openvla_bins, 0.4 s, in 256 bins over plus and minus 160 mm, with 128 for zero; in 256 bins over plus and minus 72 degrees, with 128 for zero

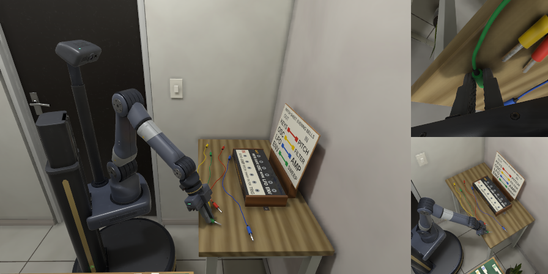R 15 313 872, 42 89 18, 50 -39 77, 13. Base. Camera 696, 3 -89 -46

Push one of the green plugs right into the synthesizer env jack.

151 77 118 111 104 127 0 128 128 128
